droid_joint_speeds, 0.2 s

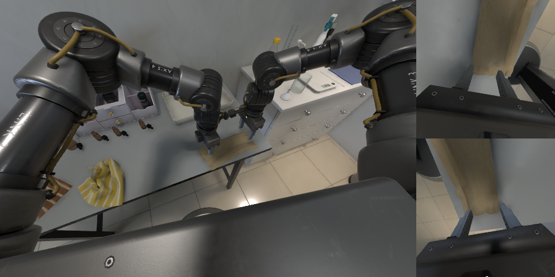R joints 106 35 -120 117 -66 3 65, 467 -253 60, 0 0 -100, 97 24 0, 60. L joints 103 -13 -111 96 -65 10 122, 421 -70 59, 0 0 -100, -97 -24 0, 50. Torso joints 627. Base. Head -11 55. Camera 120 -14 562, 56 -11 -82, -19 -98 0

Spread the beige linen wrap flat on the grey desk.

[-0.09, 0.06, -0.04, -0.12, 0.04, -0.06, -0.17, 0.35, -0.07, 0.03, -0.07, 0.05, 0.00, -0.09, 0.00, 0.34, 0.000, 0.000, 0.000, 0.00, 0.00, 0.00]
